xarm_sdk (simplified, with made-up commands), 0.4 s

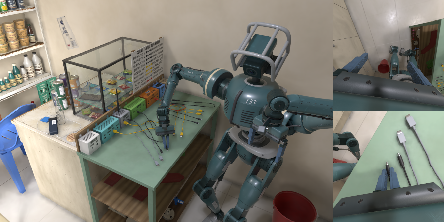R 326 -305 795, 15 40 -90, 93 -36 0, 10. L 307 281 1174, 0 0 -100, 0 -100 0, 110. Base. Camera 1037 673 1800, -50 -69 -53, -82 58 2
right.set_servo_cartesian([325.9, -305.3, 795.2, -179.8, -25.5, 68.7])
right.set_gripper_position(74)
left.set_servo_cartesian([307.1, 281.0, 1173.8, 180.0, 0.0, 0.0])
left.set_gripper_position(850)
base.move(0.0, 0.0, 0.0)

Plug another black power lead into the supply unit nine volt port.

right.set_servo_cartesian([313.1, -347.0, 852.7, -179.9, -25.4, 55.2])
right.set_gripper_position(0)
left.set_servo_cartesian([307.3, 280.7, 1174.1, 180.0, 0.0, -0.1])
base.move(-0.1, -0.1, 0.0)
